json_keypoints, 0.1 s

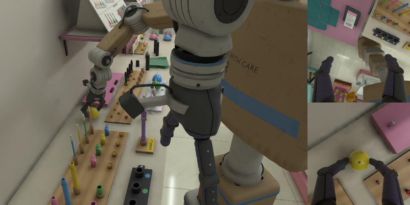R 418 -540 38, 20 -33 -92, -86 -50 -1, 48, tips 0 -32 146, 0 33 147. L 342 224 409, 0 0 -100, 0 -100 0, 126, tips 0 75 146, 0 -74 147. Base. Camera 471 448 677, -29 -81 -52, -95 32 3
{"right": {"points": [394.9, -500.7, 149.4, 447.6, -522.8, 38.6, 389.0, -556.9, 38.3], "thumb": [0.0, -31.8, 145.9], "index": [0.0, 32.6, 146.5]}, "left": {"points": [342.0, 223.7, 529.0, 341.7, 150.8, 409.0, 341.7, 296.9, 409.1], "thumb": [0.0, 74.6, 146.0], "index": [0.0, -74.0, 146.6]}, "base": [0.0, 0.0, 0.000]}

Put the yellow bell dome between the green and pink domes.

{"right": {"points": [355.8, -482.3, 175.8, 401.1, -508.0, 64.5, 355.2, -534.7, 64.6], "thumb": [0.0, -21.3, 143.8], "index": [0.0, 17.8, 143.7]}, "left": {"points": [341.5, 223.7, 529.2, 341.4, 150.7, 409.1, 341.3, 296.8, 409.2]}, "base": [0.0, 0.1, 0.000]}
